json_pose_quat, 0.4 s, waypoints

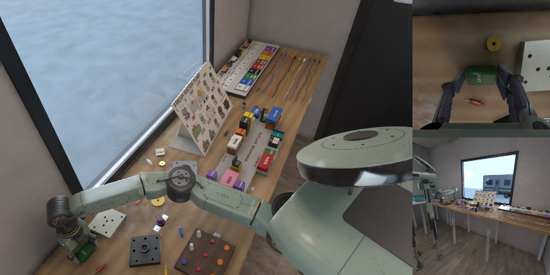R 710 470 827, 0 0 -100, 29 -96 0, 65. Base. Camera 70 491 1814, 53 -50 -69, -69 -72 0
{"arm": {"position": [0.710, 0.470, 0.827], "rotation": [0.001, 0.989, 0.147, 0.000], "gripper": 0.065}, "base": [0.000, 0.000, 0.000]}

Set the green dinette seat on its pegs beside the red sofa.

{"arm": {"position": [0.710, 0.470, 0.826], "rotation": [0.001, 0.989, 0.145, 0.000], "gripper": 0.047}}
